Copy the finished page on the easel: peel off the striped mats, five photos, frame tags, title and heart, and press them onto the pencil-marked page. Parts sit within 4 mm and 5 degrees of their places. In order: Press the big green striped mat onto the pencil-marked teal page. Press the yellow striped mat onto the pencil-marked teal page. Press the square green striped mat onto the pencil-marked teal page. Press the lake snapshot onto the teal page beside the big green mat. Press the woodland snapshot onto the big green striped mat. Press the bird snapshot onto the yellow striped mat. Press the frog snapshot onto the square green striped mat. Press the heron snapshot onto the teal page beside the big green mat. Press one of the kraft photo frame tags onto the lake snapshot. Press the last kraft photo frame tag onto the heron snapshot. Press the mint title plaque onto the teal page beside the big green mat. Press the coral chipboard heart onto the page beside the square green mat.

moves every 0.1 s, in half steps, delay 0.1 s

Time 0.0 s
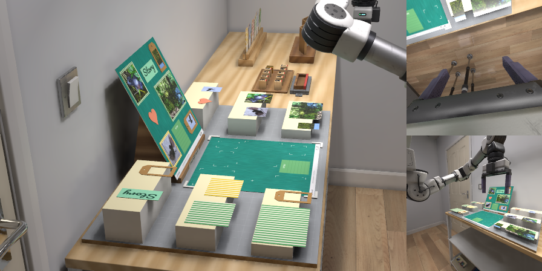C524 R600622656499600500524500597110e560585577

hold
B499498502
B495492507
B490483514
B485474521
B481467527
B478462531
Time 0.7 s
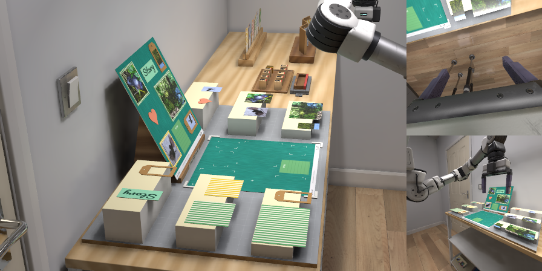C524 R601622657499600500520500598110e566585577

B476459534
B476458534
B477460533
B480464529
B483470525
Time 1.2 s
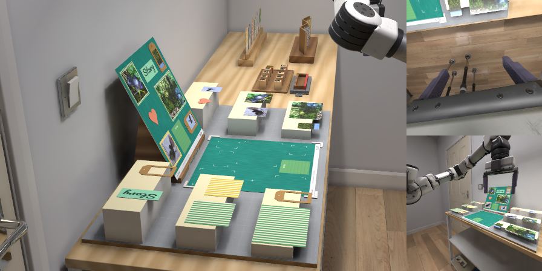C524 R605622663499600500508500600110e579585579

B487477519
B491486513
hold
hold
hold
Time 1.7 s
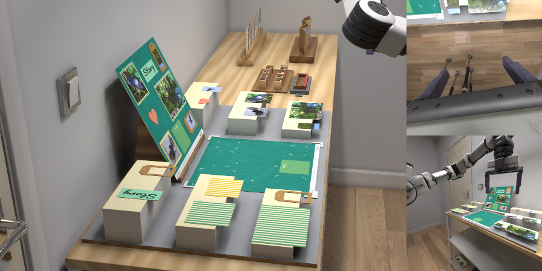C524 R606622665499600500503500600110e583585579

hold
hold
hold
hold
R491508473506492500500
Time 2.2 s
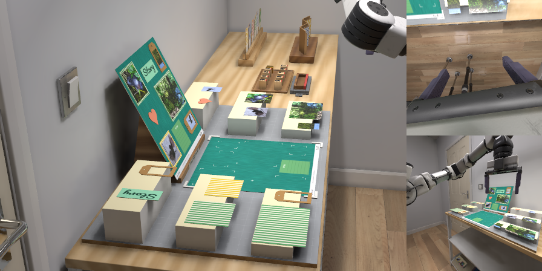C524 R606622665499600500504500600110e583585579

R481516444510484499460
R469524417514476501460
R464528405517474501460
R462530401518472502460
R461530400517472503460
